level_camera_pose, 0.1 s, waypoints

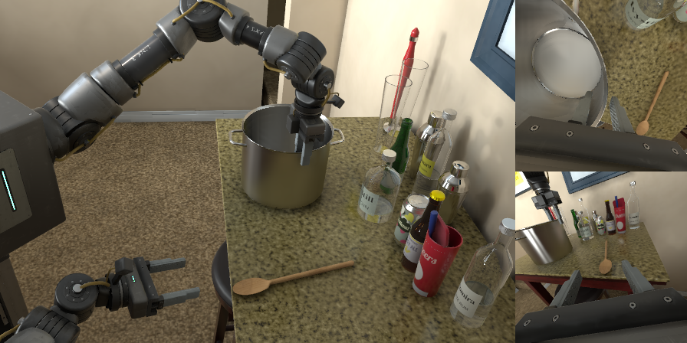R -101 761 658, 89 17 43, 43 0 -90, 73. L 147 688 997, 0 100 0, 28 0 -96, 33. Camera 865, 3 60 80, 100 -5 0
R475690414589517543543500410073 L537672499500600500528500404033

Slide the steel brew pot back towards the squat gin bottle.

R475690415588518543544500410073 L536662499500600500528500404033
